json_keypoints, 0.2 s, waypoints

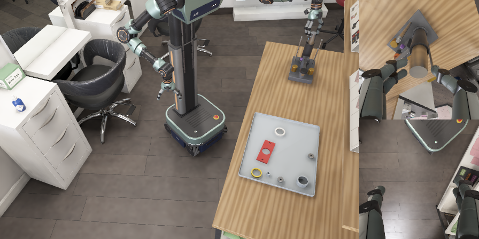R 160 -338 816, 0 0 -100, 64 77 0, 126, tips 0 -75 146, 12 74 147, -12 74 147. L 550 506 1098, 27 -8 -96, 25 97 -1, 44, tips 0 31 145, 12 -30 146, -12 -30 147. Base. Camera 1255 -1027 2129, -53 36 -77, 62 78 -6
{"right": {"points": [159.6, -337.8, 936.2, 112.7, -394.1, 816.3, 206.4, -282.0, 816.0], "thumb": [0.0, -74.9, 145.6], "index": [11.5, 73.7, 146.7], "middle": [-11.5, 73.7, 146.7]}, "left": {"points": [516.7, 515.3, 1213.5, 557.6, 536.6, 1098.2, 541.5, 474.5, 1098.8], "thumb": [0.0, 31.1, 145.3], "index": [11.5, -29.8, 146.5], "middle": [-11.5, -30.4, 146.9]}, "base": [0.0, 0.0, 0.000]}

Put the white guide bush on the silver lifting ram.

{"right": {"points": [159.3, -337.8, 936.4, 112.4, -394.1, 816.6, 206.0, -282.0, 816.2], "index": [11.5, 73.6, 146.8], "middle": [-11.5, 73.6, 146.8]}, "left": {"points": [517.8, 514.9, 1239.6, 558.1, 538.8, 1123.8, 540.8, 471.7, 1124.7], "thumb": [0.0, 35.1, 145.3], "index": [11.5, -33.8, 146.5], "middle": [-11.5, -34.4, 146.9]}}
